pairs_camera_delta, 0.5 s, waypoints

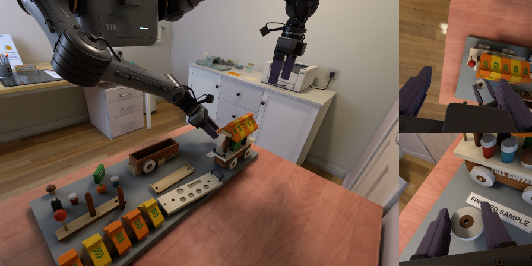R 64 -6 825, 67 64 38, -9 57 -82, 43. L 271 -187 671, -9 86 51, -66 33 -67, 94. Base. Camera 486, 9 -86 -51

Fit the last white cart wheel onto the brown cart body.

R: position x=-50 y=+14 z=-67 rotation rx=+10.5 ry=-3.5 rz=+30.9 grip=-10 | L: position x=+0 y=+0 z=+0
